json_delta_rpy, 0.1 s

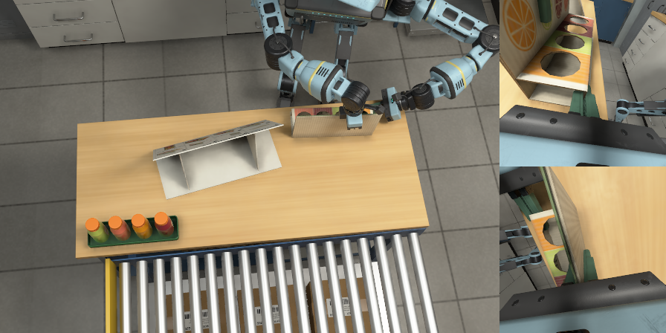R 551 114 102, -3 11 -99, 98 19 -1, 5. L 453 170 25, 17 -87 -45, -98 -19 -1, 2. Base. Camera 1462 -143 1897, -36 -4 -93, -14 99 2

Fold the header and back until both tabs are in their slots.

{"right": {"grip": 0.00}, "left": {"position": {"x": -0.5, "y": 0.2, "z": -0.2}, "rotation": {"roll": -0.3, "pitch": 1.1, "yaw": 0.1}, "grip": 0.00}}
